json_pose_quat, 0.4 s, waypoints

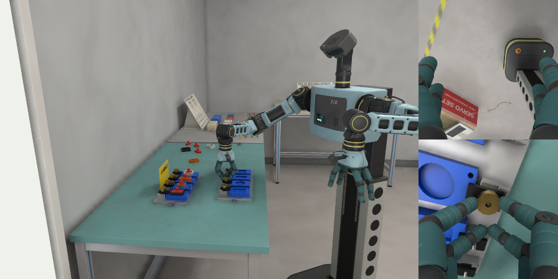R 529 -210 59, 1 -1 -100, 97 -24 1, 20, tips 18 -18 131, 19 19 131, -19 7 128, -19 -9 127. L 373 399 199, 0 0 -100, 0 -100 0, 112, tips 19 66 131, 19 -66 131, -19 -66 131, -19 66 131. Base. Camera 1130 1126 621, -35 -90 -25, -93 37 -3
{"right": {"position": [0.529, -0.210, 0.059], "rotation": [0.005, 0.787, 0.617, 0.000], "gripper": 0.020, "thumb": [0.018, -0.018, 0.131], "index": [0.019, 0.019, 0.131], "middle": [-0.019, 0.007, 0.128], "ring": [-0.019, -0.009, 0.127]}, "left": {"position": [0.373, 0.399, 0.199], "rotation": [0.000, 1.000, 0.001, -0.001], "gripper": 0.112, "thumb": [0.019, 0.066, 0.131], "index": [0.019, -0.066, 0.131], "middle": [-0.019, -0.066, 0.131], "ring": [-0.019, 0.066, 0.131]}, "base": [0.000, 0.000, 0.000]}

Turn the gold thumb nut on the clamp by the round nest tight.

{"right": {"position": [0.525, -0.208, 0.059], "rotation": [0.004, 0.857, 0.514, -0.001], "gripper": 0.006, "thumb": [0.019, -0.013, 0.130], "index": [0.018, 0.010, 0.128], "middle": [-0.019, 0.010, 0.129], "ring": [-0.019, -0.012, 0.128]}, "left": {"position": [0.373, 0.400, 0.199]}}
